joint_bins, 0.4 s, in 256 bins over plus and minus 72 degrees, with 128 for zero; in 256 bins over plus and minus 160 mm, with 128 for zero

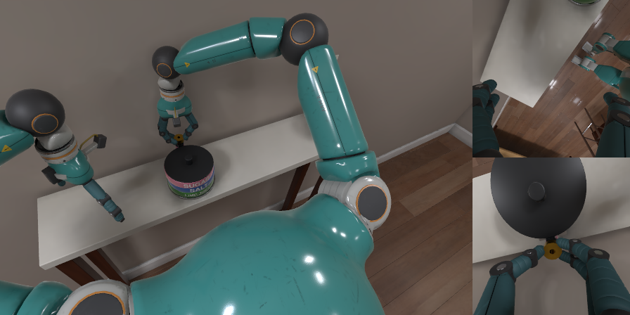R joints 157 40 -122 87 -43 68 158, 516 -21 111, 0 0 -100, 21 98 0, 17, tips 0 -18 144, 12 15 146, -12 18 146. L joints 118 88 -58 128 -62 101 -78, 374 227 150, -1 1 -100, -87 -50 0, 126, tips 0 88 137, 12 -87 138, -12 -87 138. Torso joints 372. Base. Camera -36 116 651, 56 -35 -75, -47 -88 6

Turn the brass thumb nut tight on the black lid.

130 126 124 127 132 127 146 5 128 128 128 128 129 129 128 128 128 128 128 128 128 128 128 128 255 128 128 128 128 128 128 128 128 128 128 128 128 128
